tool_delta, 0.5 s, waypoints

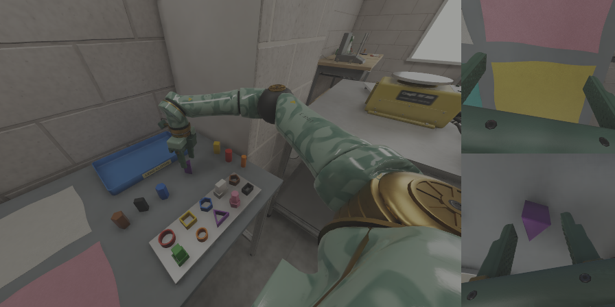R -165 395 442, 0 100 0, 27 0 96, 50. L -442 278 -59, 1 100 -1, 61 -1 -79, 110. Base. Camera 458, 0 63 77, 100 0 0

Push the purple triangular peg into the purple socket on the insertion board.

R499499522500500499500 L500500500 B500500500
